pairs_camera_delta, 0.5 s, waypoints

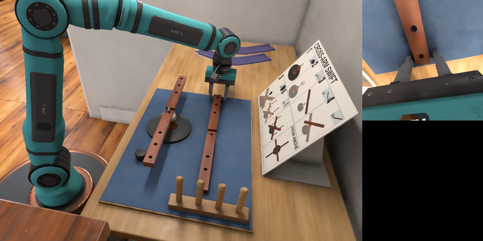R 146 -96 1026, -2 76 64, -98 -15 14, 46. Camera 609, 2 -77 -64

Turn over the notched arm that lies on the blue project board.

position x=-7 y=-14 z=-10 rotation rx=-3.2 ry=-1.0 rz=-0.4 grip=-24
